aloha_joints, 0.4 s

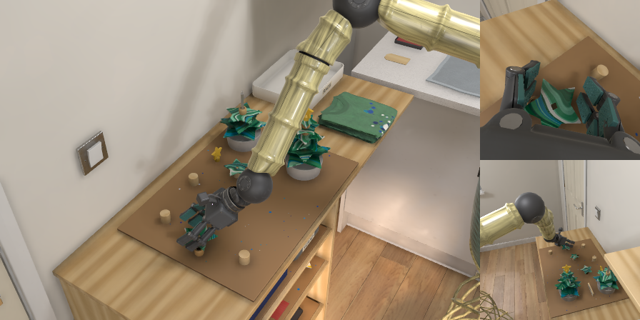R joints 107 -10 41 91 31 34 119, 790 297 62, 62 41 -67, 55 -84 0, 73. Torso joints 805. Camera 98 1034 1151, 44 -62 -65, -83 -56 -3
[1.864, -0.169, 0.712, 1.587, 0.542, 0.587, 2.079, 0.65, 0.805]

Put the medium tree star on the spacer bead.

[1.854, -0.173, 0.703, 1.574, 0.519, 0.581, 2.095, 0.65, 0.804]
